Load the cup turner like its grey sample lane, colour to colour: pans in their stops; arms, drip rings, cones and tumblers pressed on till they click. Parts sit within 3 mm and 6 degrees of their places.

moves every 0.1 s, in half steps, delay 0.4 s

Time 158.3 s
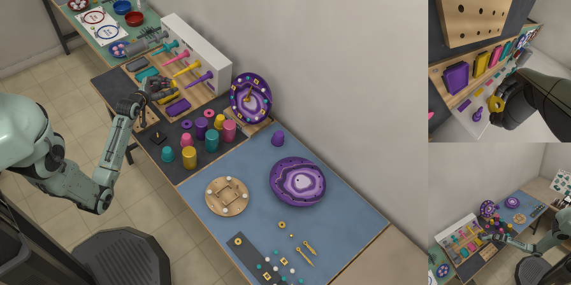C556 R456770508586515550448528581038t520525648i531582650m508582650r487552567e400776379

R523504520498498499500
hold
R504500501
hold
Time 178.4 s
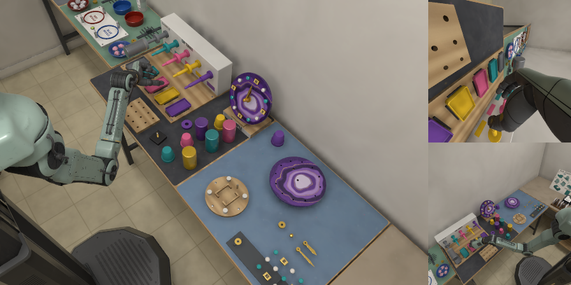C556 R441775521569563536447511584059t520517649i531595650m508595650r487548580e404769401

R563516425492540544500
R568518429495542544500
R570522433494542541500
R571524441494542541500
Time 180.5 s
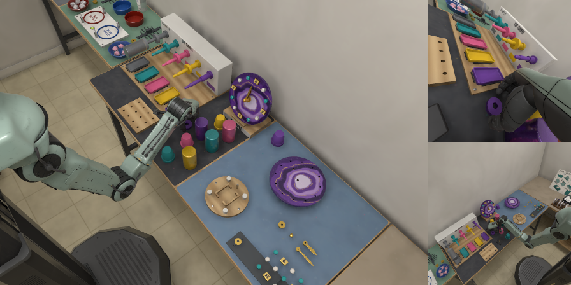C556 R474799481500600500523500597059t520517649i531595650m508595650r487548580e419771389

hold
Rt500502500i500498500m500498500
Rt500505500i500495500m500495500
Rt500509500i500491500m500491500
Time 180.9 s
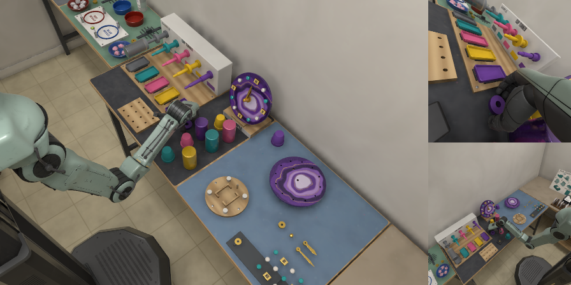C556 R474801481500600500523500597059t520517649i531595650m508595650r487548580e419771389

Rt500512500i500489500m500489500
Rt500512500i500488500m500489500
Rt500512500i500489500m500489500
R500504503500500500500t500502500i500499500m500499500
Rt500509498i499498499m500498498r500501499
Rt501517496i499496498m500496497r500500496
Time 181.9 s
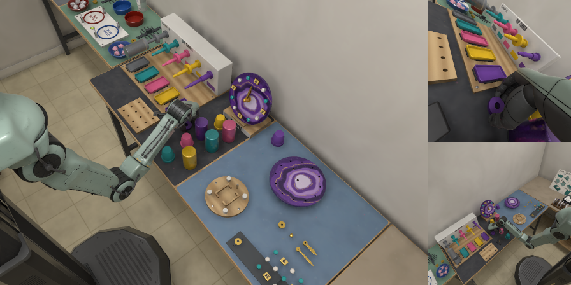C556 R474801481500600500523500597039t519523649i531582650m508582650r487549578e419771389

R499466504501492486500t501513498i499493498m500492498r500501497
R497474508498482476500r500501497
R493480510498474466500r500501497
R488482513497470458500t502514498r500501497
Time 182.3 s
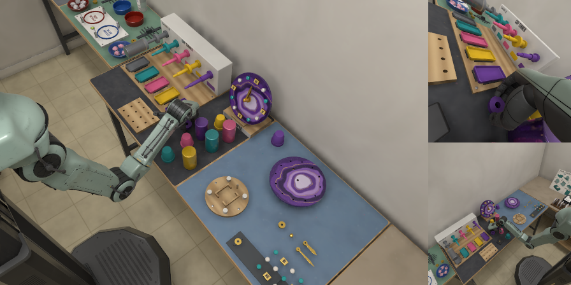C556 R474797481501600500522500597038t519524649i531581650m508582650r487548574e419771390

R484482515496468455500
R482482514496466455500
R482482514496464455500m499493498r500502498
R482482517498464456500
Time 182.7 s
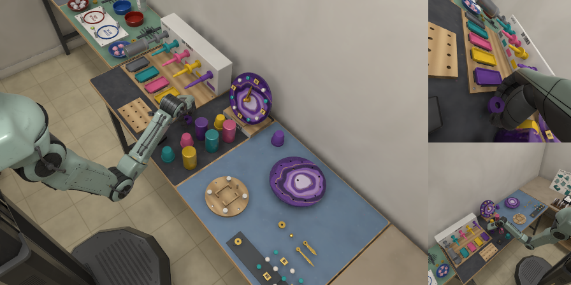C556 R474792483526597501504498600039t519524649i531581650m508582650r487550570e416771389

R482484517498466456500
R482484517496466455500t501517497i499493499
R481486518496466455500t501519496i499492498m500492497
R483486520498466456500t501517497
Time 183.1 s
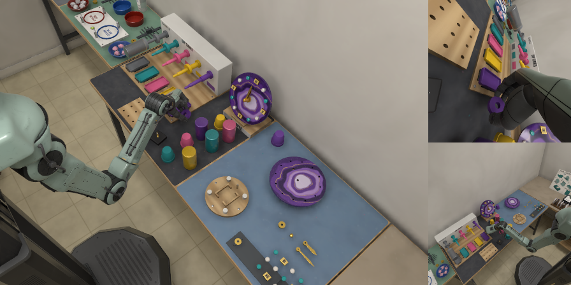C556 R471788487556582510477504597039t520524649i531581650m508581650r487552567e410773387

R483488520498466456500t501518497
R484488518499466454500t502520496i498491498m500491497
R484490518498466453500
R484490521499468452500
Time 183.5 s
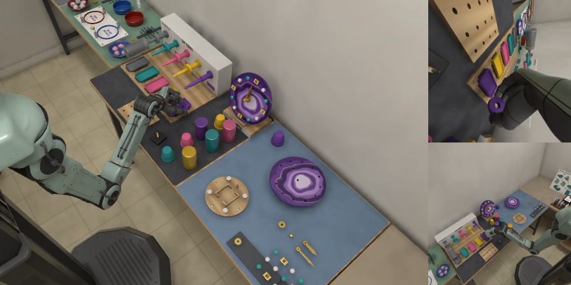C556 R468783492577559526457518588038t520524649i531581650m508582650r487552567e405775382

R484494521500470453500
R487494520500472453500
R494494518500478457500
R500496517501482466500t501514498i499493499m500493498
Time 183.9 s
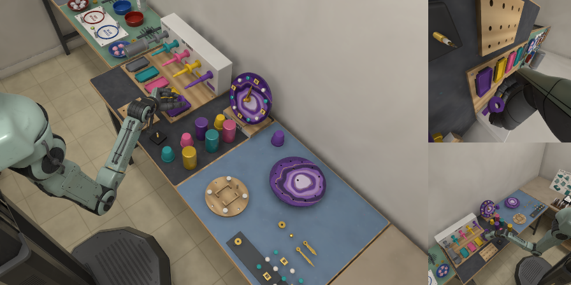C556 R465779497584530546446537575038t520524649i531581650m508581650r487552567e402776377

R510498520501488478500
R520500520500496490500
R518500513
hold
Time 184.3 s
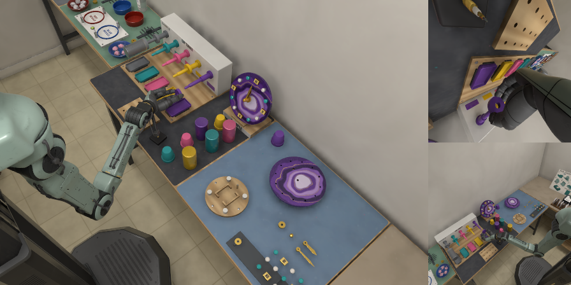C556 R463777502580504560448555566038t520524649i531581650m508582650r487552567e400777374

hold
hold
hold
hold
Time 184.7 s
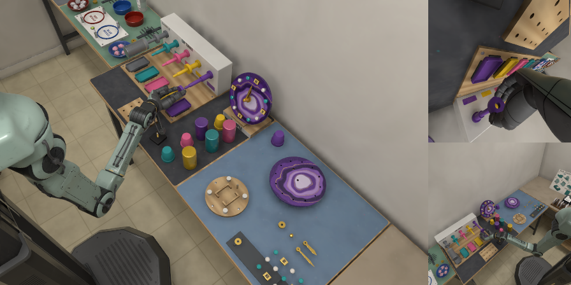C556 R467777505579500562450557565039t520524649i531581650m508582650r487552567e401776377

R506500509499498502500
R511498518
R519498522
R523502520
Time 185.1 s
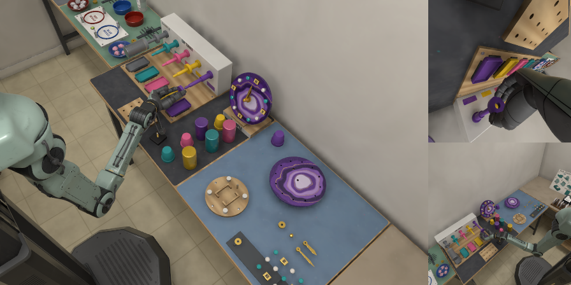C556 R466777505579500562449557565039t520524649i531581650m508582650r487552567e402776377

R526500519
R526498519
R521500516
R513500512
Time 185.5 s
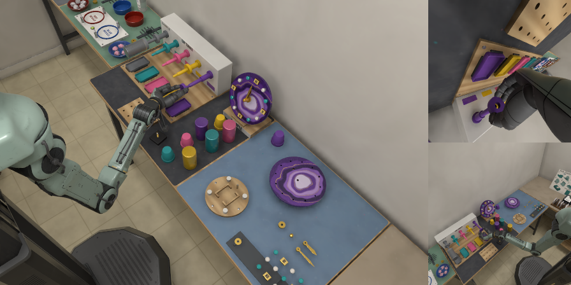C556 R470777510578501562449557564039t520524649i531581650m508582650r487552567e404775381

hold
R502498501
hold
hold
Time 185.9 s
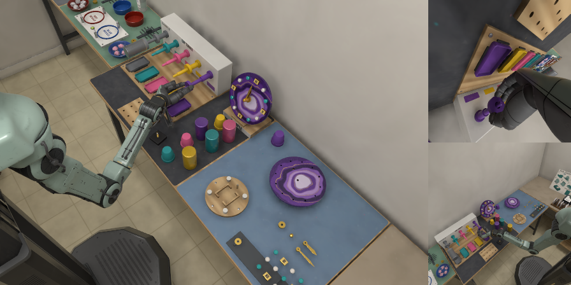C556 R475777513578501562448557564039t520524649i531581650m508582650r487552567e407774385

R516500512t501518496i499491497m500492497r500499501
R532500524t502530493i499486496m499486495r500499502
R544500535t503539488i498481494m499482493r500500501
R547500538t504543485i497479493m499479491
R539500532t504540487i497480494m499480492r500500499
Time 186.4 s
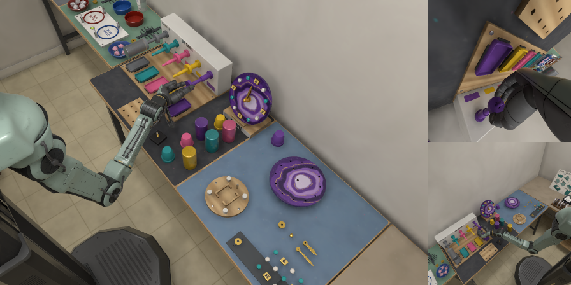C556 R475777514578501562448557564039t520524649i531581650m508582650r487552567e408774387

R530500523t504544484i497478493m499478491
R523500520r500500499
R528498523t504545484
R528498523t505550480i496477491m500477490
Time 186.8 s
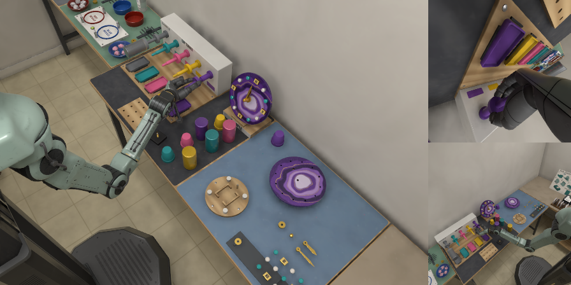C556 R485777521578501562449557564036t520525649i531581650m508581650r487552568e414770395

Rt505552478i496476491m499477490
Ri496477492
hold
R521496516
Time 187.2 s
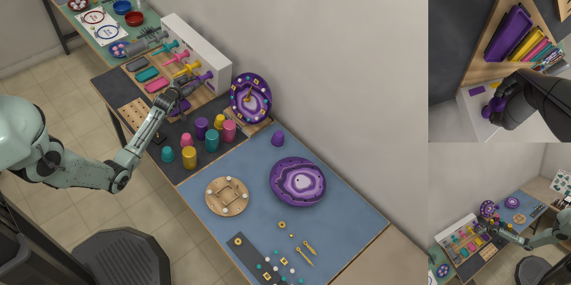C556 R487777523578501562448557564035t521525649i532578649m507580648r487552567e415769397

R513496510
R503494502
R498496499
R497496498
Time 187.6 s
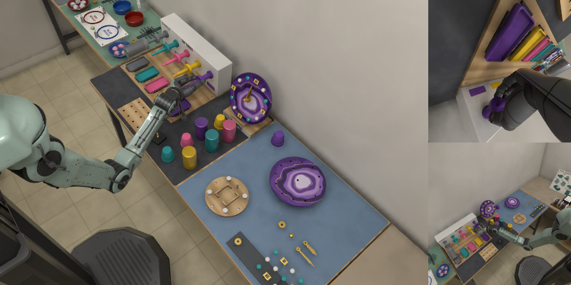C556 R487777523578502562448557564035t521525648i531578649m506579647r487552567e415769397

R497496498
hold
hold
R497496498t502528493i498488496m501488496
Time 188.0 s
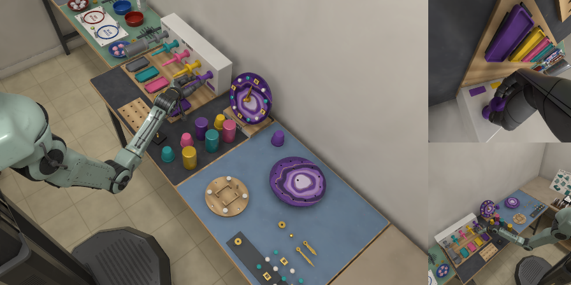C556 R487777522578502562448557563035t521525648i531578649m506580648r487552567e415770396

Rt499500500i500499500m500499500
Rt500499500i500501500m499500500
Rm499500500
Rt500501500i500501500m500501500
Rt500500499
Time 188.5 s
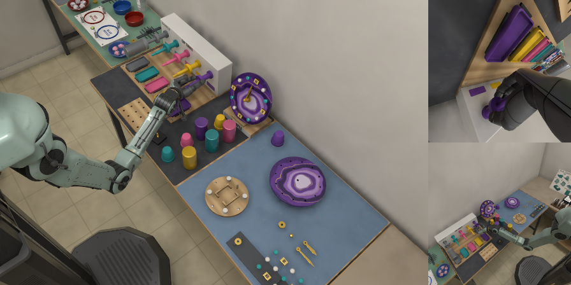C556 R487777522578502563448557563036t521525649i531579649m507580648r487552567e415770396

Rt499496499i499504499m500504499r500500501
Rt498495499i499509500m501510500r500498506
Rt498494500i499514500m502513501r500497508
Ri500510500m502510501r500497508
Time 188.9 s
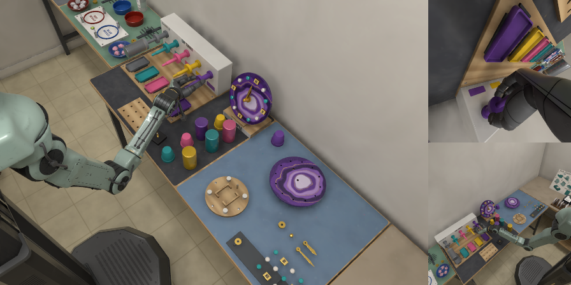C556 R486777522578501562448557564041t522522649i531582650m506582649r487552567e414770396

Rt499499501i500505500r500499506
Rm501500500r500500504
R492502494
R480504483499498502500i500499500
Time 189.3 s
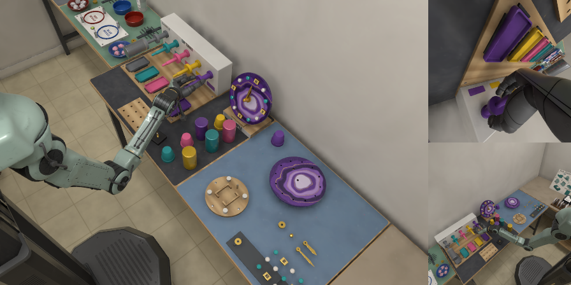C556 R486777522578501562448557564059t520516648i530595650m508595649r487548575e414770396

R463502470r500500501
R445500456
R438498446501504508500
R437496441506508522500
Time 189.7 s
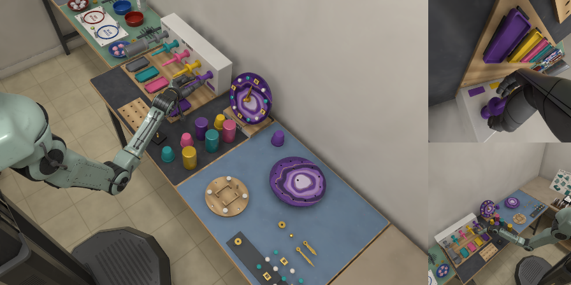C556 R484777521578502563448557563060t519517649i530596650m509595649r487548579e413771394

R449494442510512537500
R463496442510516547500
R474496441506518552500
R481496438503520552500
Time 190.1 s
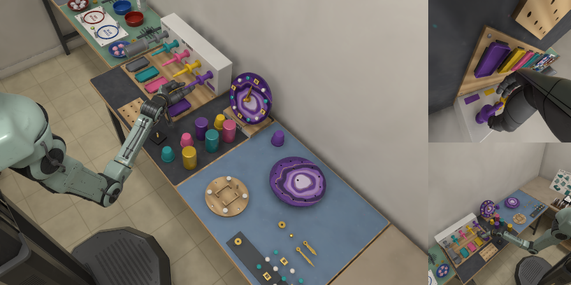C556 R471777509579507561445552566059t519517649i530595650m509595649r487548580e405775382

R485496436500524553500
R489498432498524553500
R489498427496526552500
R492498424494528551500
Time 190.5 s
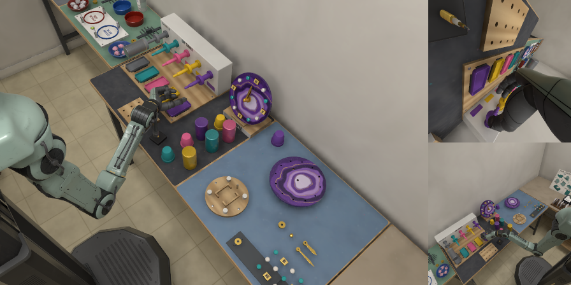C556 R464777495579534552439526575059t519517649i530595650m509595649r487548580e401777374

R493498420491530548500
R492498417490530547500
R492498417490532547500
R494496418490534547500
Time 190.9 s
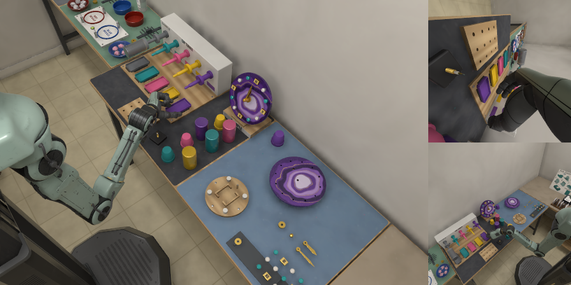C556 R461778479567564536449505586059t519517649i530595650m509595649r487548580e400777370

R495496419488534546500
R496494425488536546500
R499494432489536544500
R503496440490536543500
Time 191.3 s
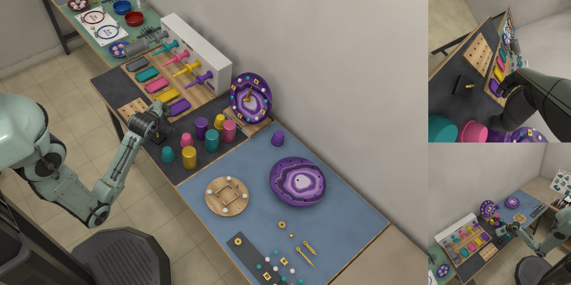C556 R458779460547587518470496595059t519517649i530595650m509595649r487548580e400777368

R506502452493534540500
R511508468496530532500
R510516483496520522500
R508528493499510512500
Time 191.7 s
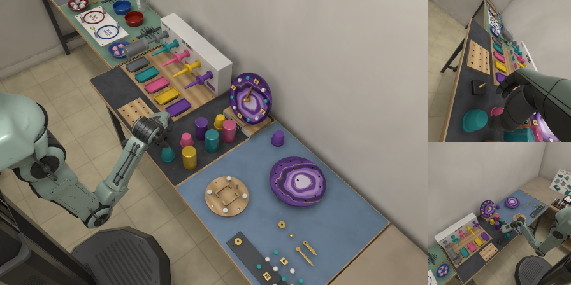C556 R456778444518598503497497600059t519517649i530595650m509595649r487548580e402777368

R504526498
R500512500
hold
R500500500
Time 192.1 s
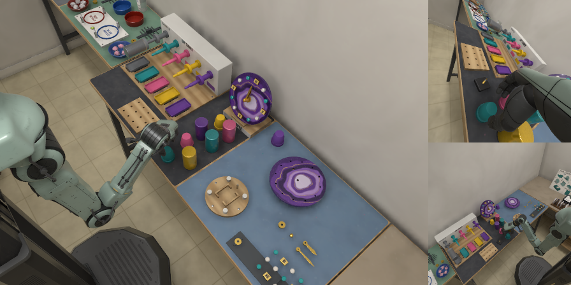C556 R457782439500600500513499599059t519517649i530595650m509595649r487548580e403777367

hold
hold
R500514500
R500532500497502500500
R500546500
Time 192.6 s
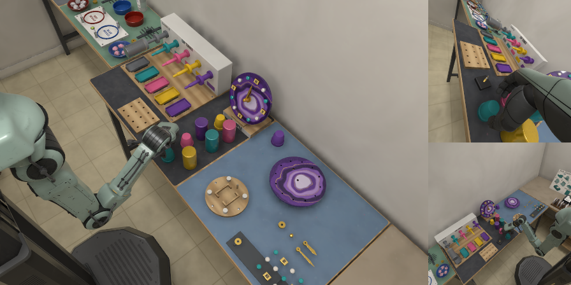C556 R457784439500600501514499599059t519517649i530595650m509595649r487548580e402777367

R500554500500500500500
R500546500
R501532498
R500516497
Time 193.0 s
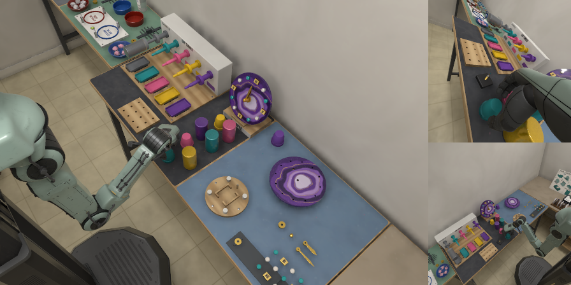C556 R457790439500600499515501599059t519517649i530595650m509595649r487548580e399778365

hold
hold
hold
Rt500502499i500499500m500499500
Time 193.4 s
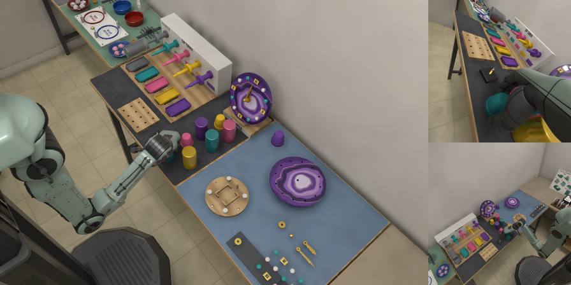C556 R457797438500600500514500599059t519517649i530595650m509595649r487548580e396778362

Rt500506499i500495500m500495500
Rt500508500i500492500m500492500
Rt500510500i500490500m500490500
Rt500510500i500489500m500489500
Rt500502500i500499500m500499500
Rt502521495i499492498m499492497r500500498
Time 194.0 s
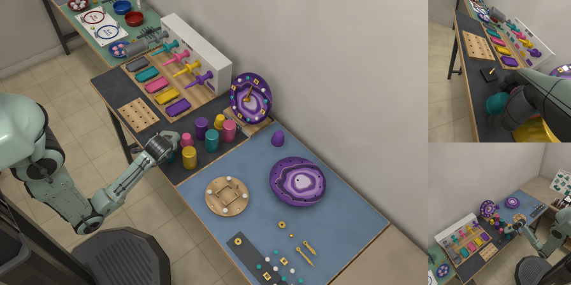C556 R457797438500600500514500599050t519522648i530590650m509590649r487548580e396778362

Rt504540486i498484495m499484493r500500496
R500498500t506548480i498477493m499478491
R500484500t505546481i498476493m499478491r500500496
R500466503498498499500t505547481i497472492m499474490r500500497
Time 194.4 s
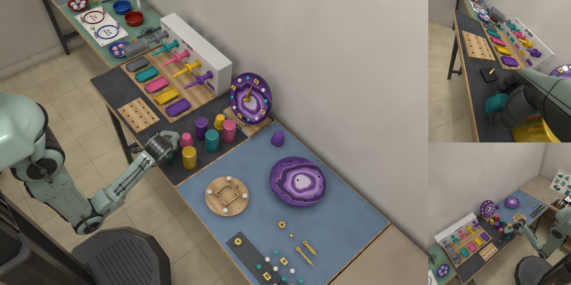C556 R457797438500600500514500599041t519526649i530586650m508585650r487548579e396778362

R499454514496492492500t505547480r500500497
R497448530495482484500r500501497
R494448548492472474500
R492454561490466467500t505548479r500501497
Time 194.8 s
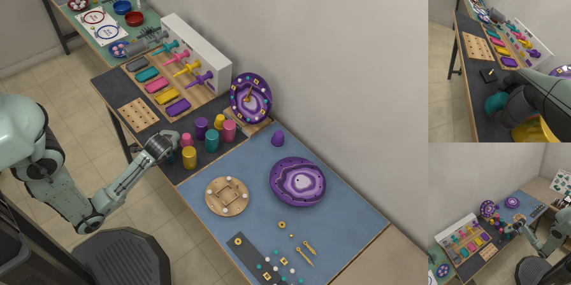C556 R457793439501600499514501599038t520529648i531586650m508585649r487549574e398778363

R487460570489462464500
R484466575489462464500r500501497
R480470580489462464500
R477474585488462463500
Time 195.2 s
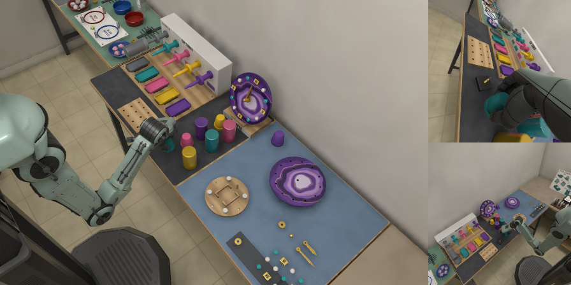C556 R457783448520598495495506600037t520528648i531585650m509585649r487550571e405777372

R471480588488462463500t506547480r500501499
R469484592488462463500
R465486594488464463500
R464490595488464463500t505546481i497474492m498476490
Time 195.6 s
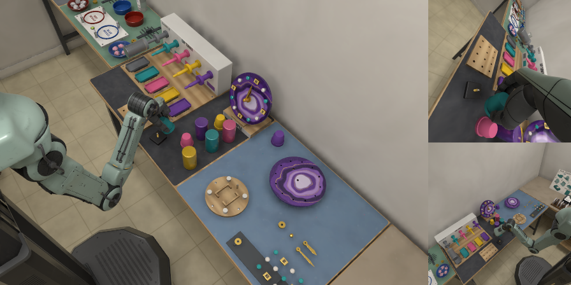C556 R454775466548588496470521593037t520529648i531585650m509585650r487551568e409774386

R462496594485466464500
R461498593483466462500
R461502593484466461500
R460506590484466461500
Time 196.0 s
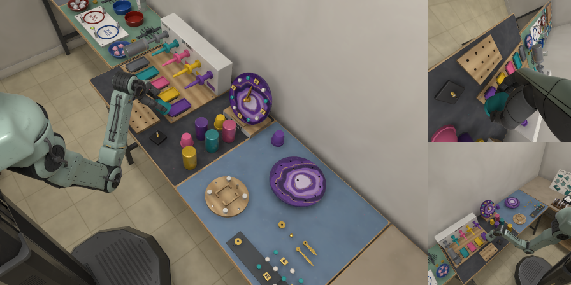C556 R448772487571570503455542579037t520529648i531585650m508585650r487551567e406769400

R460508587482466461500
R461510586482468461500
R462512584483468462500
R462514581480466463500
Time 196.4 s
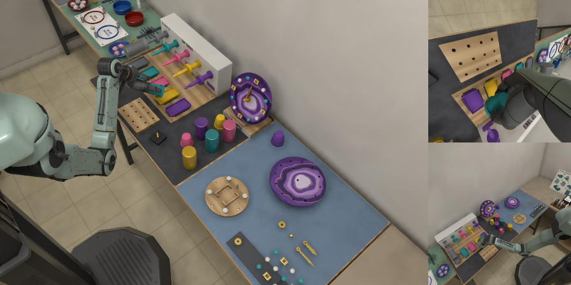C556 R439771509587547515454566559037t520529648i531585650m507585649r487551567e399764412

R463516580480466463500
R461516578480466463500
R463518577479466464500
R466520572481466466500
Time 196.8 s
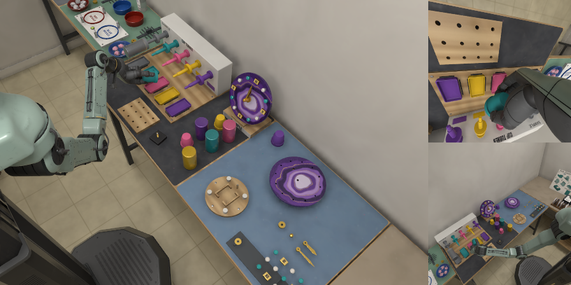C556 R431772528592524532465586537037t520529648i531585650m507585649r487551567e392757422

R475518561483470472500
R484514551486476479500
R502508537491486488500
R516506525497494498500
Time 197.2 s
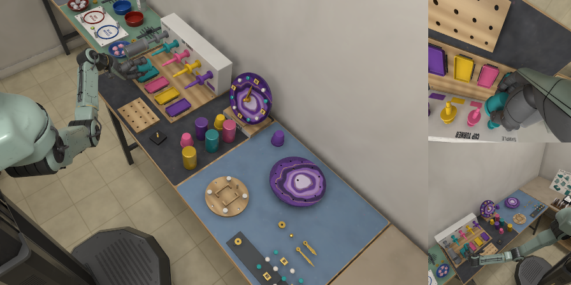C556 R422775547585504552486598516037t520529648i531585650m507585649r487551567e386749432

R516504512
R509502502
R504500498500500500500
Rt504547481i497473491m500476490
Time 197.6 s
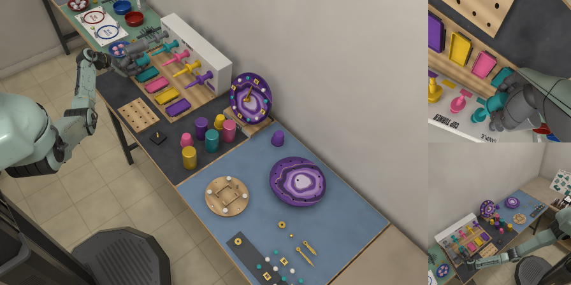C556 R421776556579499561495600507037t520529648i531585650m507585649r487551567e385743438

hold
hold
R508500506499502502500
R514498511498504503500
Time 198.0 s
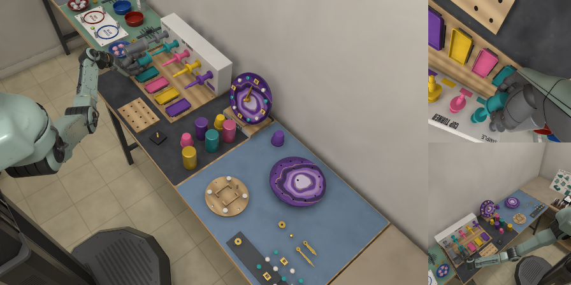C556 R422776556579500561495600507037t519529648i531585650m507585650r487551567e385743438

R519496514
R519500514
R524498518
R529498522
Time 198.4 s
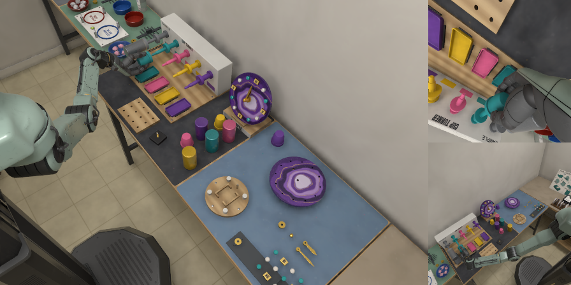C556 R423776558580501560494600507037t519529648i531585650m508585650r487551567e386740440

R529500522
R524500518
R525500516t507548479i497475492
R530500520
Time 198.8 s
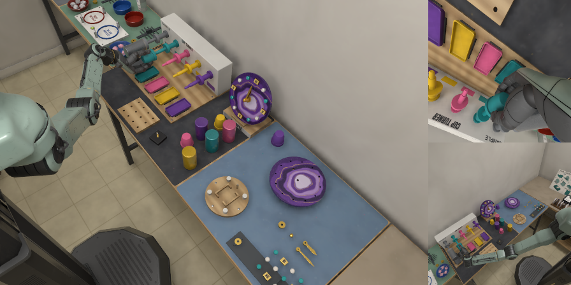C556 R428776562580501560494600507037t518529648i531585650m508585650r487551567e388734445

R531500518
R530498517
hold
hold
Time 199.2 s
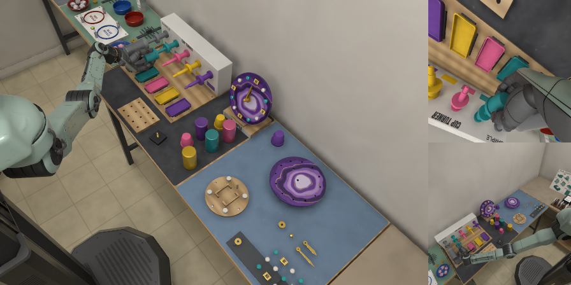C556 R430776563580501560494600506037t518528648i531584649m508584648r487551567e389730447

R518498509
R507496500
R502496497
R499498494
R501498496
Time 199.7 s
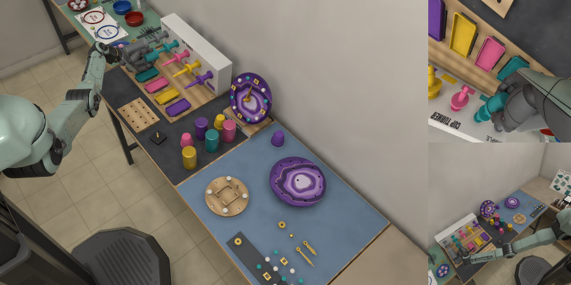C556 R430777563580502560493600506037t517527648i531584649m508583648r487551567e389731447

R500498497
hold
R498498496
Rt506539487i498481495m500482494
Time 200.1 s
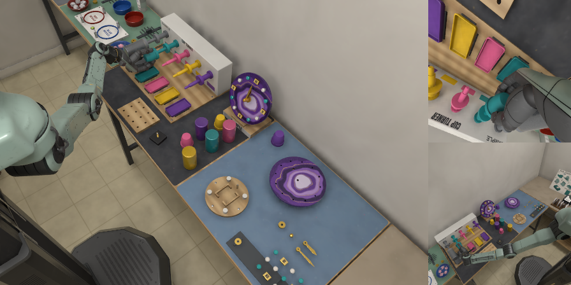C556 R430777563580502560493600506037t517527648i530584649m507584649r487551567e389733446

R498498496t502514498i499493499m500493499
Rt500499500i500501500m499500500
Rm500500499
R500498497t500500499m500500499
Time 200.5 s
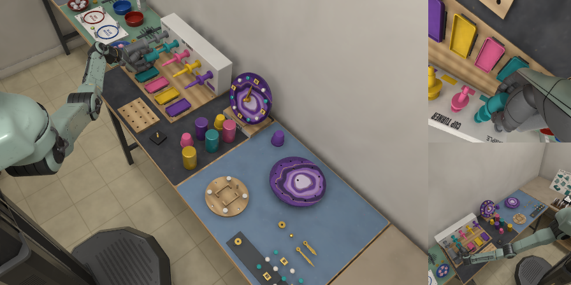C556 R430776563580502560493600506038t517527648i530584649m508584649r487551567e389733446

Rt500500499i500500499m500500499
Rt500498500i500502500m500502500
Rt501493500i500507500m500507500r500499503
Rt502490501i500512501m501512501r500497507
Rt502493501i500509501m501509501r500498509
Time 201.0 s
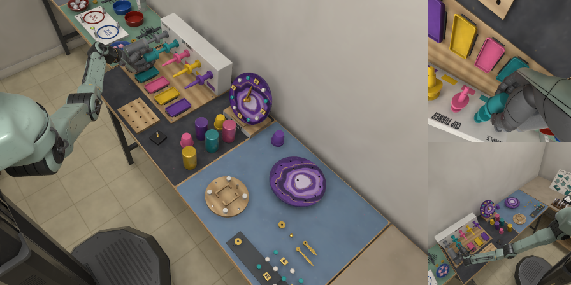C556 R429776563580502560493600506043t516525648i530587649m507586649r487551567e389733445

Rt502498500i500503500m501503500r500498507
Rt501501500i500498500m500499500r500500505
R498500499m500498500r500500503
R487500490
